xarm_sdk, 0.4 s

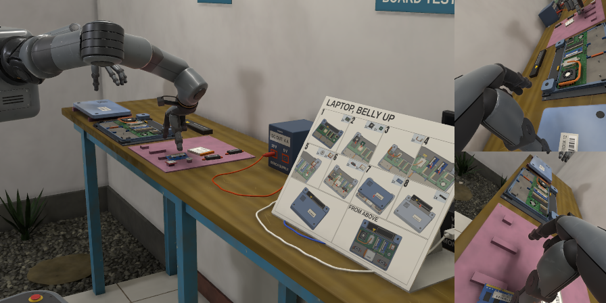R 461 -299 45, 0 9 -100, 33 94 9, 70, tips 17 -12 122, 29 105 124, 6 44 75, -13 40 67. L 590 319 124, 11 -24 -97, -38 89 -26, 96, tips 17 13 122, 29 -106 123, 6 -107 125, -18 -107 121. Base. Camera -518 -1682 490, 63 73 -27, 76 -65 0
right.set_servo_cartesian([460.7, -298.7, 44.7, 175.0, -1.5, 160.6])
right.set_gripper_position(624)
right.move_thumb(16.6, -12.4, 122.0)
right.move_index(29.0, 105.2, 123.8)
right.move_middle(5.6, 43.8, 74.7)
right.move_ring(-13.1, 40.3, 66.6)
left.set_servo_cartesian([590.0, 319.3, 123.5, -164.8, 0.5, -156.7])
left.set_gripper_position(850)
left.move_thumb(16.9, 12.7, 122.0)
left.move_index(29.1, -106.0, 123.5)
left.move_middle(5.6, -106.9, 124.6)
left.move_ring(-18.0, -107.0, 121.0)
base.move(0.0, 0.0, 0.0)

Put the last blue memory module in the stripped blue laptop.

right.set_servo_cartesian([461.5, -290.7, 25.7, 174.3, -1.7, 160.6])
right.move_thumb(16.8, -12.6, 122.0)
right.move_index(29.0, 105.2, 124.0)
right.move_middle(5.6, 43.9, 74.9)
right.move_ring(-13.2, 40.3, 66.7)
left.set_servo_cartesian([589.9, 319.3, 123.7, -164.8, 0.5, -156.6])
